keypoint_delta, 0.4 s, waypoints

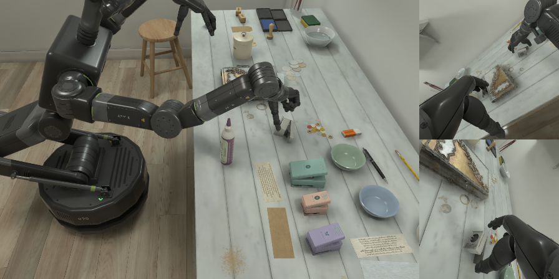R 238 687 758, 30 94 -19, 48 2 87, 89, tips 15 -4 125, 23 99 126, 6 102 125, -10 40 66, -21 39 60. L -50 513 984, 0 100 0, -100 0 -5, 96, tips 15 12 123, 21 -106 124, 4 -106 125, -13 -107 122, -28 -104 102. Camera 1503, 0 72 69, 100 0 0

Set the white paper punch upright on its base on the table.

R511535494507505524487500494t500509500i500492500m500489500r500500501l500500501 L500500500
